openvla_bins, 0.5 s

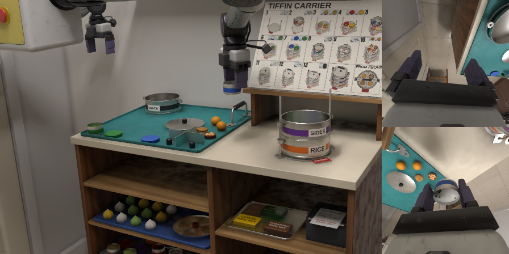R 136 -135 1571, 5 95 30, 42 25 -87, 53. L -354 -304 2044, 6 95 29, 80 13 -58, 94. Base. Camera 532, -5 -95 -29

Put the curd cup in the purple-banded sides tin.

203 119 67 128 128 128 129 128 128 128 128 128 128 255 128 128 128
